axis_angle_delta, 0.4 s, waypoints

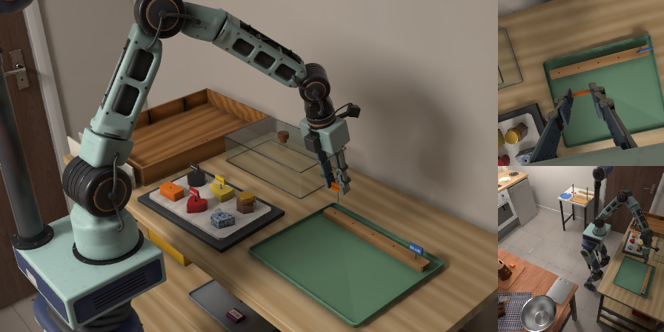R 547 -175 171, 25 -3 -97, -1 -100 3, 35. Base. Camera -410 -1037 947, 55 68 -49, 76 -65 -5

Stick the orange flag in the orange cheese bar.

position: -5.8 13.3 0.1; rotation: 0.61 0.14 0.78 1.6; gripper: 3.0
base: 0.0 0.0 0.0
